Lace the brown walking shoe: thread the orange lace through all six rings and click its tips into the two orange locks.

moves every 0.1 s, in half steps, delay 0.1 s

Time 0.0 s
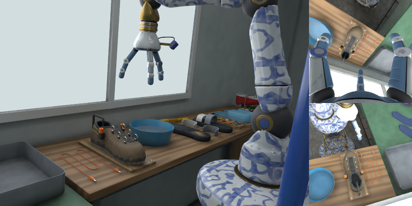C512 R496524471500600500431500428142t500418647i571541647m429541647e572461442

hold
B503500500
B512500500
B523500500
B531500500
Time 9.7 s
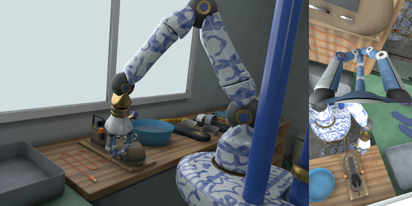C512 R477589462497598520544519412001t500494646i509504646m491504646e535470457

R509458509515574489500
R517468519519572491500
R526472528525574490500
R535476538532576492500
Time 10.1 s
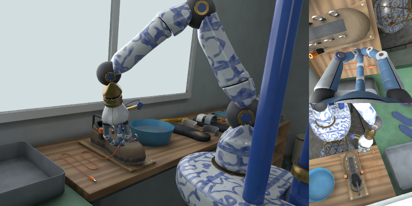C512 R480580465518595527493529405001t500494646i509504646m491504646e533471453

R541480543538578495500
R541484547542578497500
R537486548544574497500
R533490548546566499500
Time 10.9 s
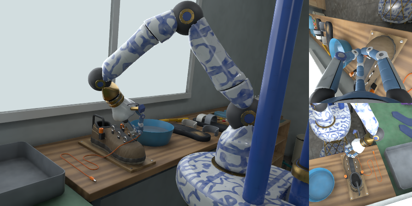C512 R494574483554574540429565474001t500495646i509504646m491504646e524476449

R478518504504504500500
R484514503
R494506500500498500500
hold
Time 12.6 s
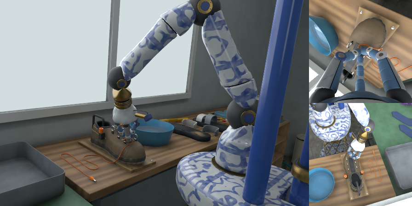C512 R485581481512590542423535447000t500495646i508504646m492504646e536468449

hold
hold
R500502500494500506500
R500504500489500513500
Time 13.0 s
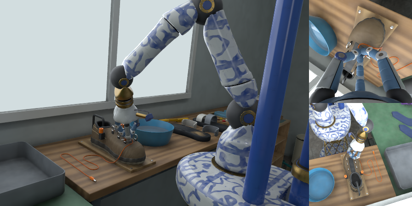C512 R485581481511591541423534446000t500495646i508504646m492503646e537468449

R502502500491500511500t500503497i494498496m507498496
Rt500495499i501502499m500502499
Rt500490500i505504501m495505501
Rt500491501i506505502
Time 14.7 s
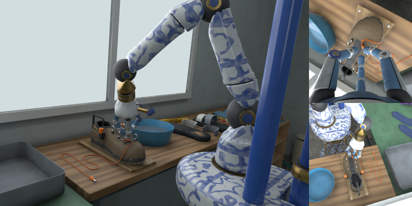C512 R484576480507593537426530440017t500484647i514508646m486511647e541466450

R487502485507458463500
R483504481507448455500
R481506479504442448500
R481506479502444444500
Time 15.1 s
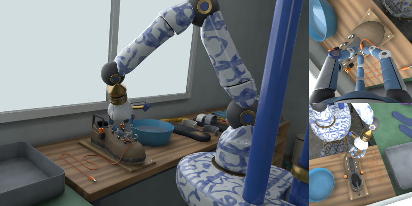C512 R482577478518587545457548424016t500484647i514508647m486508647e533470449

R481506479500446444500
R481506481498452448500
R487506487499462456500
R491504491498474468500
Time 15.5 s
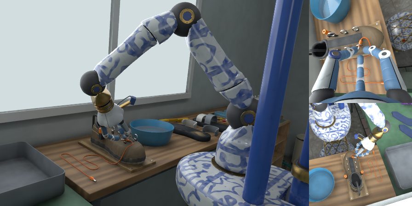C512 R478577474532577555511555417016t500484647i514508647m486508647e521479448

R496504496498482478500
R500506500499488486500
R504512506499494492500
R507516512
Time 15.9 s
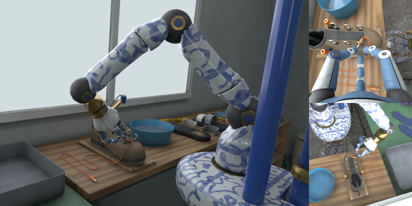C512 R477578473538571559533549420016t500484647i514508647m486508647e516483447

R505512512
hold
hold
hold
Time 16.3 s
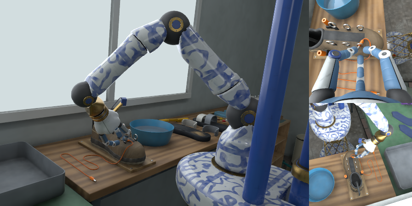C512 R478581474538571560534549420016t500484647i514508647m486508647e515484448

R498506506500506500500
R497510512500512500500
R495512514500514502500
R497510512500512502500
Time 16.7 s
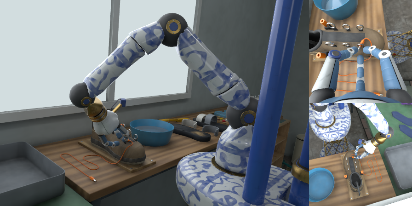C512 R477582476541571557530549418016t500484647i514508647m486508647e514486449

R503508510
R505508508500502500500t500503500i498499500m503498500
Rt500503499i497498498m504498498
R502502502t500506497i492496496m508495496
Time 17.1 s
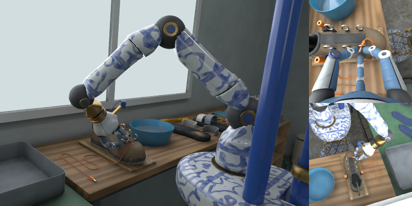C512 R478584478543571556526549417014t500485647i513507647m487508647e512487450

R502500502t500504500i496498500m504498500
hold
Rt500496502i504502502m501500502
Rt500496500m503498500
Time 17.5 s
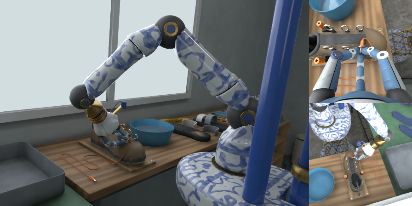C512 R478584478543571556526549417006t500489647i510506647m491505646e512487451

Rm504497500
Rm504497500
Rt500505499i496497498m503498498
Rt500508497i492494496m506497495
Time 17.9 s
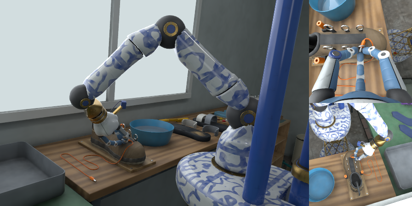C512 R478584478543571556526549417007t500485646i512508646m495503647e512487451

Rt500510496i489493494m508496493
Rt500506497i492495496m505497496
Rt500503499i496497498m502499499
Rt500502499i496498498
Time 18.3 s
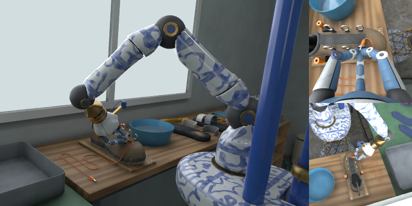C512 R478584478543571556526549417000t500491645i507504644m498500643e512487451

Rt500501500i499499499m500501500
Rt500502502i499499502m499501503
Rt500503501
Rt500505500i497498501
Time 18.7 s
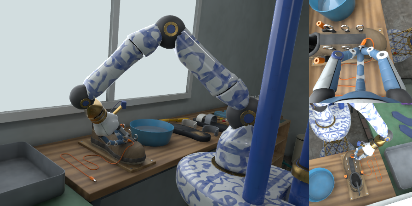C512 R478584478543571556526549417001t500489647i509506647m496502646e512487451

Rt500497499i502501499m493504500
Rt500494499i506504499m490505500
Rt500494499i506503499
Ri504502500
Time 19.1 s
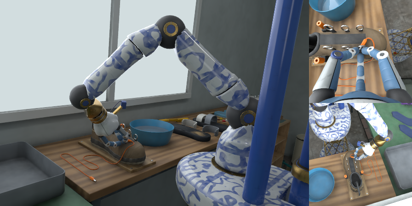C512 R478584478543571556526549417010t500486647i511507646m490506646e512487451

hold
Ri503501501
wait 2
R500492502503516516500i502500501m501500500
R500484502506532532500
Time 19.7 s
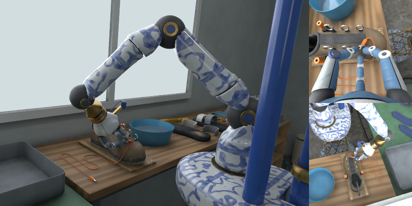C512 R478584478543571555524550417016t500484646i513508646m486508647e512487451

R502480502507542540500
R502480500507544542500i500500501
R504482502507542538500i499500500
R506484502504540532500
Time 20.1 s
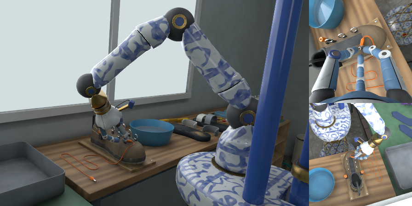C512 R478580478536580548484556419016t500484646i515508647m487508647e518481451

R508488503502540530500
R510490505502542530500
R516490505502550532500
R521490507500558536500
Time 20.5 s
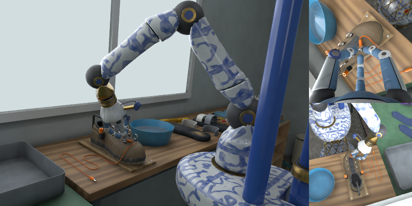C512 R480578478531587539448550431015t500484646i514508647m487508647e525476451

R521488507499562538500
R521488507498562536500
R517492507498554528500
R512496505497542520500
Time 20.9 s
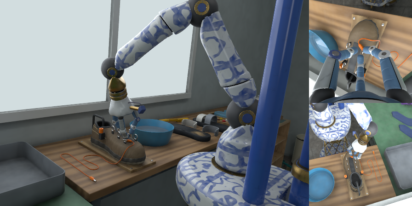C512 R484576479521594527412530463015t500484646i514508647m487508647e534470452

R510502505497530514500
R510510505497520508500
R508518505498510504500
R506526506
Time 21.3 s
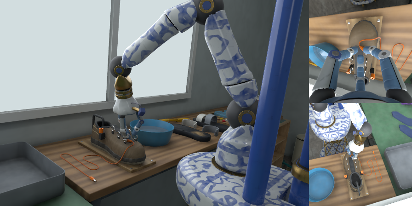C512 R486578480517596522404521482015t500484646i514508647m487508647e538468453

R506524506
R504516506
R502508502
Rt500503500i497498500m503498500
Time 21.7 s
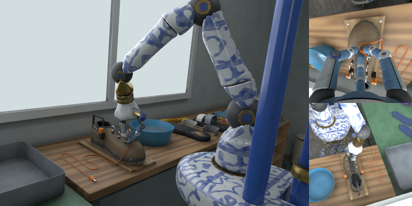C512 R487582481517596522404521482015t500484646i514508647m487508647e536469453

R500500500t500505500i495497500m505497500
Ri495497500
Rt500505500i495497499m505497499
Rt500505500i498500499m505497499
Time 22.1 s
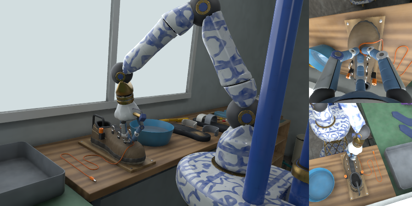C512 R487582481517596522404521482007t500489647i510505647m490506647e536469454

Rt500505500i499500499m501500499
Rt500505500
Rt500502498i494498497m505497497
Rt500503497i491495495m509495495
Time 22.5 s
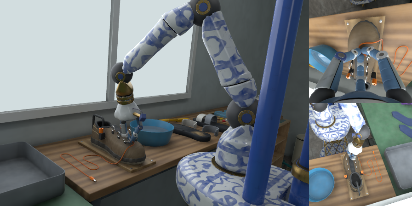C512 R487582481517596522404521482003t500494647i510505647m491505647e536469454

Ri491495496
hold
Rt500504498
hold
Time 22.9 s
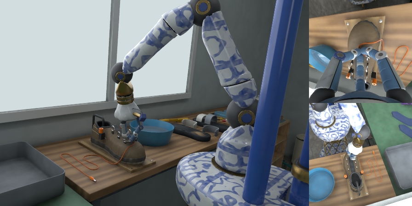C512 R487582481517596522404521482001t500493646i509503646m492504646e536469454

R500500500500498500500
R496498498506488494500
R494494498513474485500
R492494497519466479500
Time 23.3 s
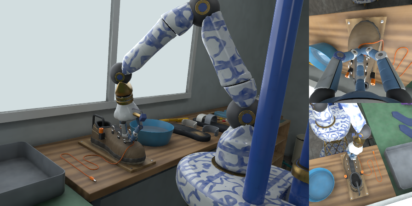C512 R487582481519595525406525477001t500493646i509503646m492504646e535469453

R492494497518464475500
R492494499518464473500
R492494499516466473500
R496496498512474477500
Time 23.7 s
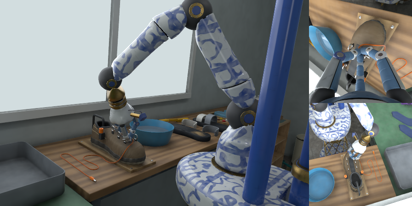C512 R485580481527586543421545458001t500493646i509503646m492504646e530472449

R496498498509480485500
R498498500504486494500
R500500500498490502500
R500500500492490507500
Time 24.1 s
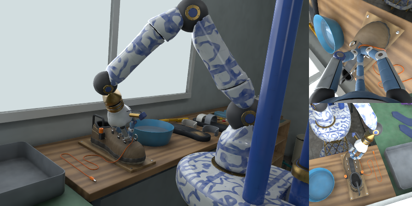C512 R485580481528581551432554450000t500493646i509503646m492504646e527474447

R502500500489488511500
R502502502485490513500
R502502502483492515500
R502504504479496517500
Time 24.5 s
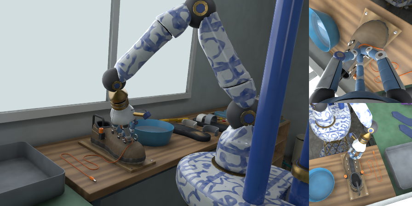C512 R484580482517588545432544441000t500493646i509503646m492503646e532471449

R504504504479498519500t500503499i493498497m508497497
R502502502487500513500t500504498i492497496m509497496
Rt500503499i494498497m507498497
Rt500500499i496500498m504499498
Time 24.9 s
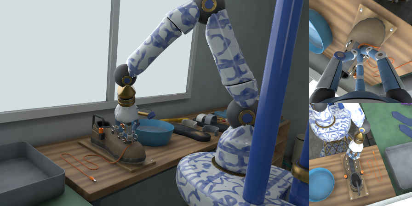C512 R485581482507593535429530436000t500493646i509503647m492503647e539467451

Rt500495500i502503499m498503499
Rt500492501i505505500m495505500
Rt500492501i505505500m494505500
Ri505505501m495505501
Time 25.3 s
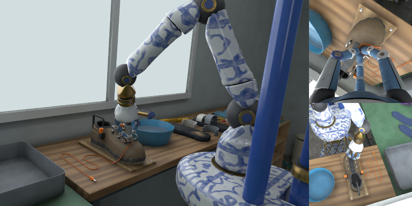C512 R485581482507593535429530436009t500487646i511505646m489505646e539467452

Rt500498500i504504501m496505501
Ri503504501
hold
hold
R500484500i499502500m501502500
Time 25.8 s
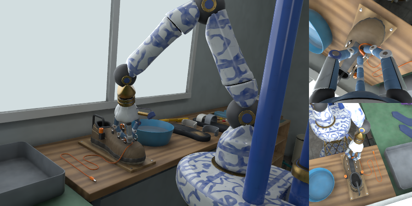C512 R485581482507593535429530436019t500484647i516509647m484509647e539467452

R498470498500498498500i498501500m502502500
R496472496502490494500m502500500
R494486494505482486500i498498500m502498500
R491496491506472476500
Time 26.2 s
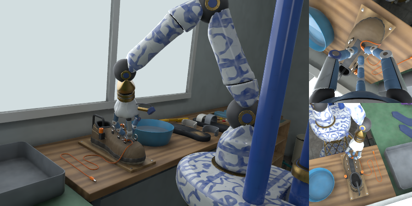C512 R484577481508593536432531434019t500484647i515510647m485511647e541466451

R489502487508462467500
R483504481507452457500
R478506475509444449500
R476508474506440441500
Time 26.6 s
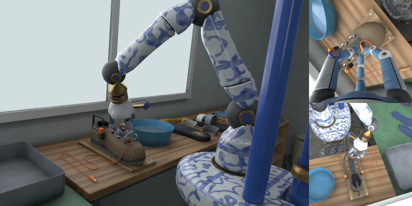C512 R482576479518588544461547421017t500484647i514509647m486509647e533470450

R478510473504444440500
R483508481501454450500
R487506485499466460500
R493504492500476470500
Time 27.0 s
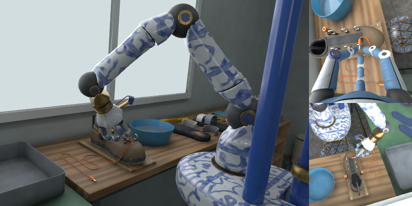C512 R478578474533576556516554417016t500484647i514508647m486509647e520479448

R498508496501484480500
R504514506499492490500
R507518514
R505512512e500500496
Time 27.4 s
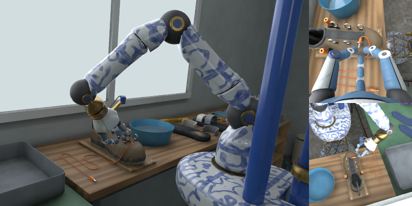C512 R477580473537571560535549420016t500484647i514508647m486509647e515484448

R502504504
hold
hold
R498506506494506494500
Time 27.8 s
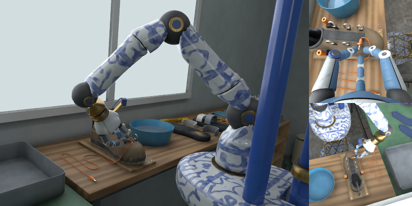C512 R478581475537571560535549420016t500484647i514508647m486509647e515484447

R497512512489512489500
R499514514491510491500
R505510510t500503500i497498500m503498500
R506504506t500503499i496497498m504497498
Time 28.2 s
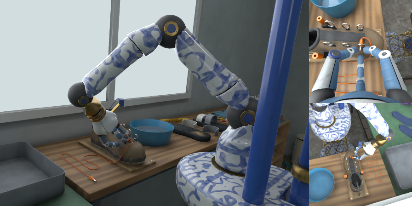C512 R478583477545572554533543416016t500484647i514508647m486509647e512487450

Rt500506497i492495496m508495496
R502500502t500501499i498499499m502498499
Rt500503499i496498498m504497498
Rt500506498i494496497m506496497
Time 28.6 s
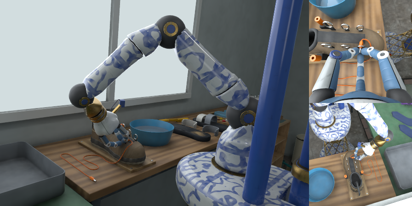C512 R479584477545572554533543416005t500488645i509506645m492505645e512487451

Rt500504499i495496498m505497498
Rt500502499i499498499m500501500
Rt500502499i498498499m499501500
Rt500504498i497497498m501500499
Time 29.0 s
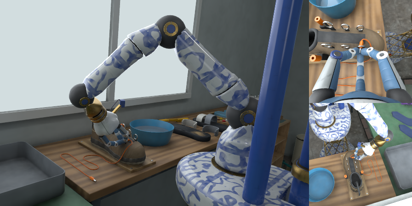C512 R479584477545572554533543416002t500489645i508505645m495503644e512487451

Rt500503499i498497499m501499500
R500498498t500504498i497496498m502499499
R489498487t500505498i496495497m503498498
R478496471498500500500t500504498i496496498m502499499
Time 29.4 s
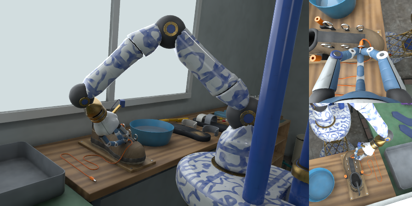C512 R478584477545572554533543416002t500489645i508505645m494503644e512487451

R473494458496492500500
R474492446492484501500
R479492431488476501500i496496497
R483492423484472501500
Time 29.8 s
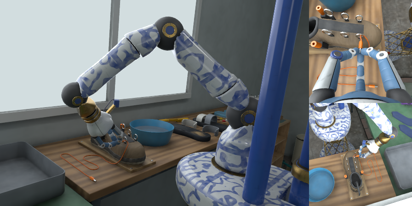C512 R473583469542573554538540416002t500489645i508505645m495503644e511488448

R489492421486470501500
R492494420486470501500
R496496420488468501500
R497498424488468501500
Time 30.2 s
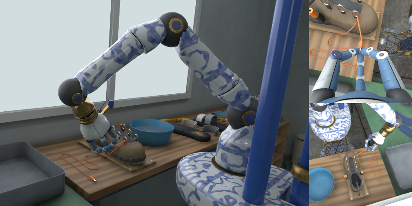C512 R470582452529579554555532423002t500489645i508505645m495503644e513486442

R498504438490474503500
R501516460492480503500
R505540492490488503500
R509562519490496503500
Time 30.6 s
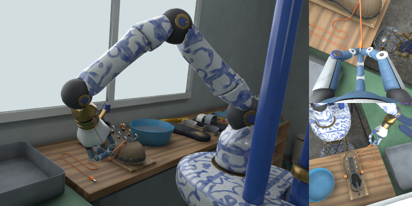C512 R469583439517583553569528433002t500489645i508505645m495503644e515484438

R510572529490500503500t500504498i497495497m502498499
R508570526t500505498i496494497m503498498
R505552514496502500500t500506497i494493496m504497497
R502534504t500505498i495495497m504498498
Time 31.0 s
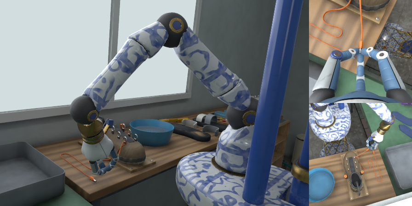C512 R471597443515586548570525433001t500489645i508505645m495503643e512487441

R500516500t500502499i498499499m501500500
R500504500t500499500i500501500m499501501
Rt500499500i501501500m498501500
Rt500498500i502501500m497501500
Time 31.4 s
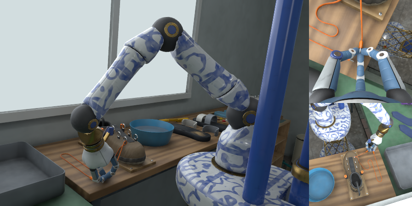C512 R471602443516587548570524432002t500488646i508505645m495503644e510490442

Rt500497500i503501500m497501500
Rt500496500i503501500m497502501
Ri504502500m495503501
Ri504502501m494504502
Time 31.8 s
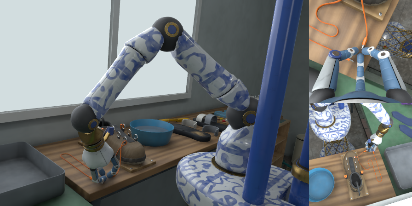C512 R471602443516587547570524432008t500485646i511507645m492504644e510489442

Rt500498501m494503502
Ri503501501m496503502
Rm497502501
hold
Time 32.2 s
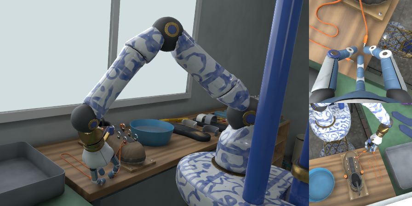C512 R471602444516587547570524432018t500482647i515509646m486508646e510489442

hold
R500494500501512508500m498501501
R500490502499526514500
R502488502499528514500
R504492504499526512500
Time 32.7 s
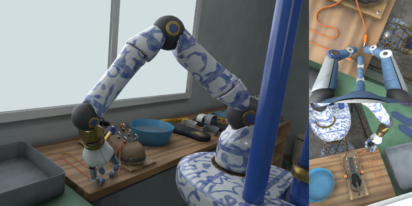C512 R471601444515588546562528426020t500482647i516509646m484509647e511488442

R505496508499530514500
R509498513499536518500
R513498521500554524500
R518498525498572530500
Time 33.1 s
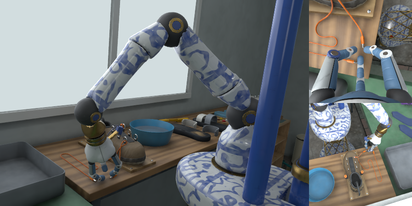C512 R472600445515589542540533415020t500482647i516509646m484509647e513485443

R520500529496580532500
R520498529498578530500
R516498523498566522500
R511502517497550514500
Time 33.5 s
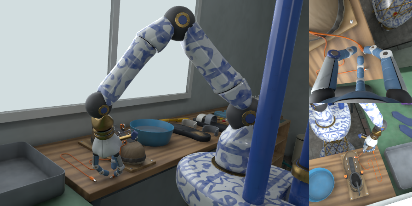C512 R476600450515594532481535408020t500482647i516509646m484509647e518480445

R507506512499532510500
R507510508500518504500
R502514502500508502500
R500516502
